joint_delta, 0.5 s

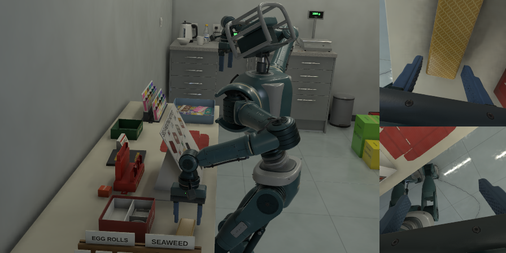R joints 8 129 25 116 -40 98 -144, 286 -303 394, 0 0 -100, 0 -100 0, 110. L joints 86 139 -111 125 -102 69 -87, 93 527 34, 0 0 -100, 96 28 0, 63. Torso joints 371. Base. Camera -429 1726 774, 38 -87 -31, -91 -41 4

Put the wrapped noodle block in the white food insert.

L501500500500500501500481 B500500500
